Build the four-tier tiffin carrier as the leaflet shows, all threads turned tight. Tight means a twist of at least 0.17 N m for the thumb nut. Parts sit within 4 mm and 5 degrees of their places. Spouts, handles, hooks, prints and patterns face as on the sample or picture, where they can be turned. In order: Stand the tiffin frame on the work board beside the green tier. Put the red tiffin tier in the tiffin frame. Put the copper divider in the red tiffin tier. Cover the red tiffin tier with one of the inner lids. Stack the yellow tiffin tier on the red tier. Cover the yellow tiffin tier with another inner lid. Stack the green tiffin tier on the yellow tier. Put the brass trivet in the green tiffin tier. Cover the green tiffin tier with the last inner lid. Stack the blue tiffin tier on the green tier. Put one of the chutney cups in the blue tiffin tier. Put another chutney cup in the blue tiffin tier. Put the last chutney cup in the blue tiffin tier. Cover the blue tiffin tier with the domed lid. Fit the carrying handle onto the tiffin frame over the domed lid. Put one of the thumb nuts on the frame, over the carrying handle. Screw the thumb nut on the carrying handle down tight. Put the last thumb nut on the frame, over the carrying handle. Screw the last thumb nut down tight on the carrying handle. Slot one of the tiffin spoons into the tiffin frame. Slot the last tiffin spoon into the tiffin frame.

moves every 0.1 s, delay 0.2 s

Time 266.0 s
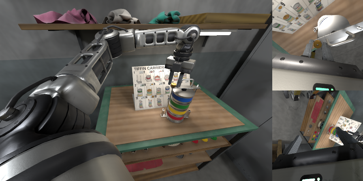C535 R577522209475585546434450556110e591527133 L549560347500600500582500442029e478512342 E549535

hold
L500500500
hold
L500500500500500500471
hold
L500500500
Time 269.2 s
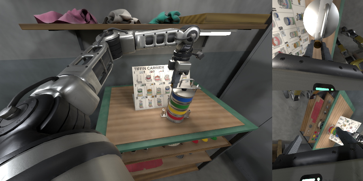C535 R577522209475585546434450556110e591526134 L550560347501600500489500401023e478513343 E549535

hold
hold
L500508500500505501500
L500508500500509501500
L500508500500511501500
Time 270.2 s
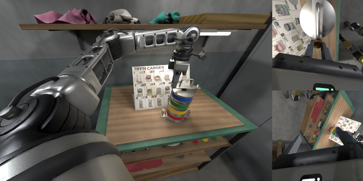C535 R577522209475585546434450556110e591526134 L550560347501600500473500404023e478514343 E549535

L500508501500511501500
L500508501500510501500
hold
hold
L500508500500507500500
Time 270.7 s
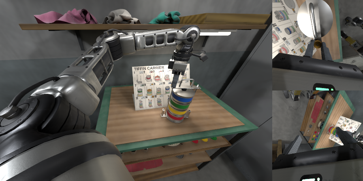C535 R577522209475585546434450556110e591526134 L550560347500600500461500408023e478514343 E549535

L500508500500511500500
L500508500500511501500
L499508501500509501500
L499508501500506501500
hold
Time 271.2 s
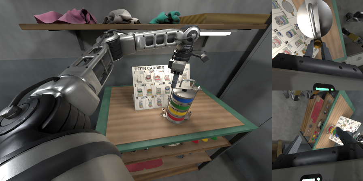C535 R577522209475585546434450556110e591526134 L550560347501600500450500414023e478515343 E549535

hold
L500501501500500500500
hold
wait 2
L500501501500500500510
L500501501500500500507
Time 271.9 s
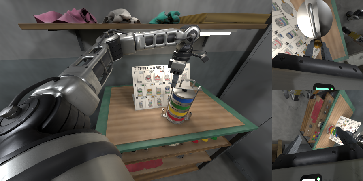C535 R577521209475585546434450556110e591526133 L550560347501600500447500415023e478515343 E549535

hold
hold
L500498499
L499494499500501500500
L499487499
L499477499500501501500
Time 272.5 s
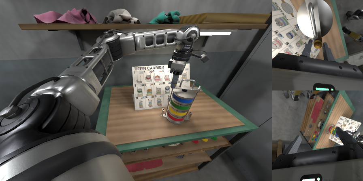C535 R577521209475585546434450556110e591526133 L550560347501600500447500415033e478515343 E549535

L498475495
L495484487501502501500
L491496479501504501510
L489503473501505501500
L489505473501505501500
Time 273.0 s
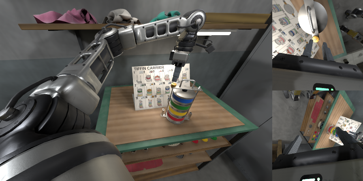C535 R577522209474585546434450556110e591526133 L548550344499600501445500416030e478511342 E549535

L491504480501504501500
L495503488
hold
hold
hold
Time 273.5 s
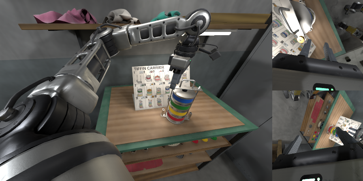C535 R577522209474585546434450556110e591526133 L543552332498600503439501421040e475511342 E549535

B500500494
B500500483
B500500469
R500500499 L501500499 B500500456
B500500445
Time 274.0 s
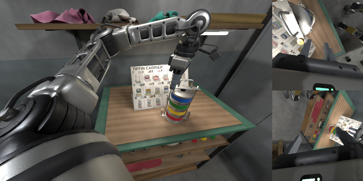C535 R577521209475585546434450556110e591526133 L543552332498600503439501421040e475511342 E549535

R500500499 B500500437
B500500431
L501500499500501500500 B500500428
B500500429
L500500500 B500500432
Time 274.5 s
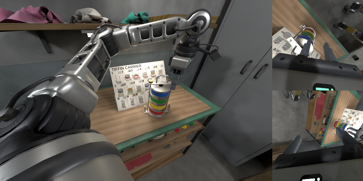C535 R577521209475585546434450556110e591526133 L543552332498600502439501421040e475511342 E549535

B500500438
B500500447
B500500458
L499500501 B500500471
B500500485
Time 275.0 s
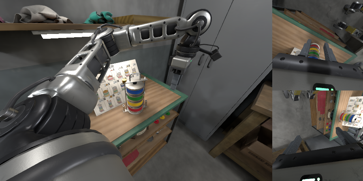C535 R577521209475585546434450556110e590526133 L544552332498600503438501421040e475511342 E549535

R500500501 L498500501500499500500 B502500496
B508500501
B516500501
B525500500
B533500500
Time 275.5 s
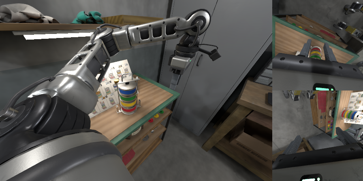C535 R577521209475585547434450556110e591526134 L543551332498600503439501421040e475511342 E549535

B540500500
B547500500
B553500500
B558500500
B562500500
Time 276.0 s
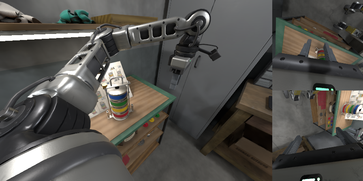C535 R577521209475585546434450556110e591526133 L543552332498600503439501421040e475511342 E549535

B565500500
B567500500
B568500500
B568500500
B567500500
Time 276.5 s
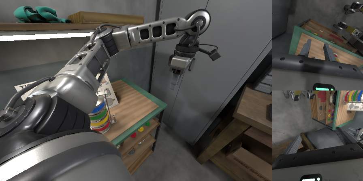C535 R577521209475585546434450556110e591526133 L543552332498600503439501421040e475511342 E549535

B564500500
B561500500
B557500500
B553500500
B547500500
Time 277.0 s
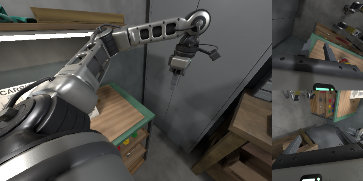C535 R577521209474585546434450556110e590526133 L543552332498600502439501421040e474511342 E549535

B540500500
B532500500
B525500500
B517500500
B508500500
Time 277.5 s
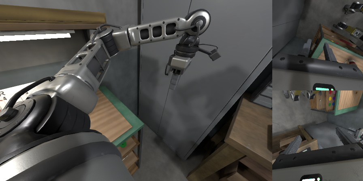C535 R577522209474585546434450556110e590526133 L543552332498600502439500421040e474511342 E549535

hold
B500500500
B502500500
B504500500
B505500500
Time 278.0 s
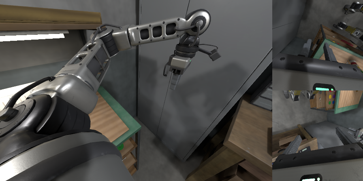C535 R577521209475585546434450556110e591526134 L543552332498600503439501421040e475511342 E549535

B505500500
B506500500
B507500500
B508500500
B508500500
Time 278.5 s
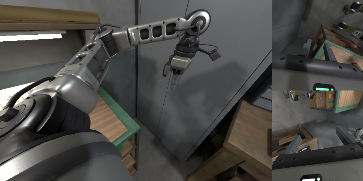C535 R577521209475585546434450556110e591526133 L543552332498600503439501421040e475511342 E549535

B508500500
B509500500
B510500500
B510500500
B510500500
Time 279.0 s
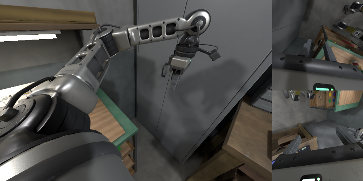C535 R577521209475585546434450556110e591526133 L543552332498600503439501421040e475511342 E549535

B510500500
B511500500
B511500500
B510500500
B510500500
